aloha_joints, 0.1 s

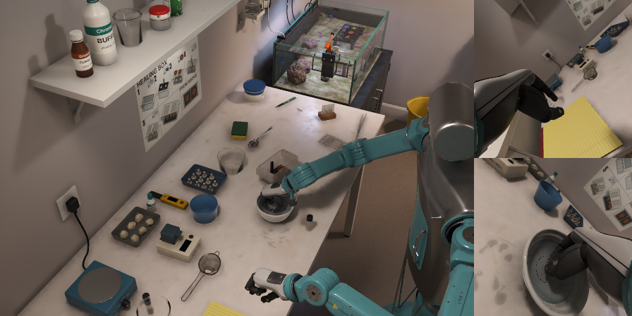R joints 59 23 -54 94 14 -92 69, 604 -158 21, 1 0 -100, 93 -37 1, 6, tips 15 31 124, 16 61 125, 6 43 74. L joints 93 74 -79 108 70 -39 22, 599 324 197, 30 -11 -95, -89 33 -32, 9, tips 15 -30 124, 15 -64 125, 7 -44 74. Torso joints 212. Base. Camera 530 1102 1288, 12 -77 -63, -99 -14 -2
[1.621, 1.294, -1.380, 1.883, 1.230, -0.680, 0.376, 0.09, 0.015, -0.030, 0.124, 0.015, -0.064, 0.125, 0.007, -0.044, 0.074, 1.025, 0.404, -0.944, 1.637, 0.253, -1.605, 1.209, 0.06, 0.015, 0.031, 0.124, 0.016, 0.061, 0.125, 0.006, 0.043, 0.074, 0.212, 0.000, 0.000, 0.000]

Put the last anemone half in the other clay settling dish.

[1.622, 1.292, -1.380, 1.881, 1.230, -0.681, 0.375, 0.09, 0.015, -0.030, 0.124, 0.015, -0.064, 0.125, 0.007, -0.044, 0.074, 1.023, 0.401, -0.945, 1.626, 0.256, -1.601, 1.206, 0.07, 0.015, 0.031, 0.124, 0.016, 0.062, 0.126, 0.006, 0.043, 0.074, 0.212, 0.000, 0.000, 0.000]
